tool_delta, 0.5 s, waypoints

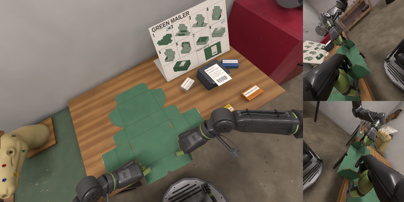R 41 680 105, -11 99 -4, -91 -12 -39, 30, tips 16 16 107, 16 78 108, 7 43 73, -10 39 65, -22 40 58. L -160 680 8, 10 99 5, -89 11 -44, 30, tips 16 -16 107, 16 -78 107, 6 -45 78, -10 -41 65, -22 -40 58. Base. Camera 729, -15 88 46, 99 17 0

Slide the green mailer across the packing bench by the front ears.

R500500503501501501501t500500500i500500500m500501503r500501500l500500501 L500503505499502500501t500500500i500500500m500500502r500501501l500500501 B500500500
